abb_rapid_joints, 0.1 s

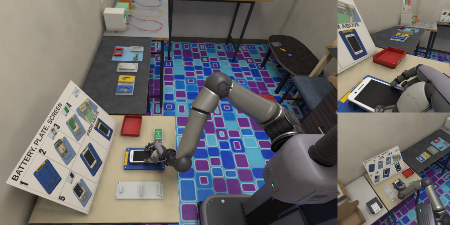R joints 121 18 34 108 60 76 19, 565 -151 42, 71 3 -70, 4 -100 0, 27, tips 13 13 105, 13 67 105, 5 38 53, -8 35 48. Torso joints 727. Base. Camera 507 259 802, -4 -65 -76, -100 2 4
MoveAbsJ [121.0,17.7,33.6,108.4,59.7,76.0,19.2], vmax, fine, tool0;
g_MoveTo 27.1;
Set_thumb [13.3,12.5,104.9];
Set_index [13.0,66.7,105.3];
Set_middle [5.3,37.8,53.2];
Set_ring [-8.3,34.9,47.9];
Set_torso [726.7];
Set_base [0.0,0.0,0.0];

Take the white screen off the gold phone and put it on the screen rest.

MoveAbsJ [122.0,18.0,33.9,108.7,60.3,76.2,18.5], vmax, fine, tool0;
g_MoveTo 11.8;
Set_thumb [13.9,26.6,102.8];
Set_index [14.0,53.6,103.5];
Set_middle [5.3,37.8,53.0];
Set_ring [-8.3,35.9,46.9];
